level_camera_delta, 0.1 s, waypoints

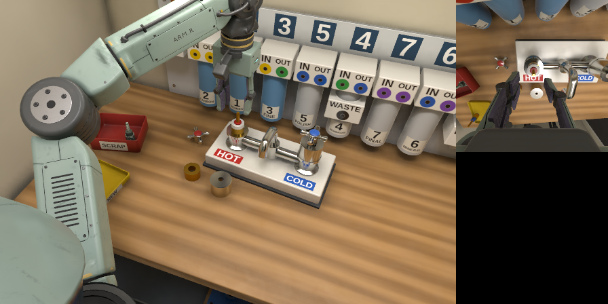R 21 516 649, 0 100 0, 90 0 -44, 46. Camera 689, 1 72 69, 100 -1 0

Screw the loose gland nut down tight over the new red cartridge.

R469502481500500500508
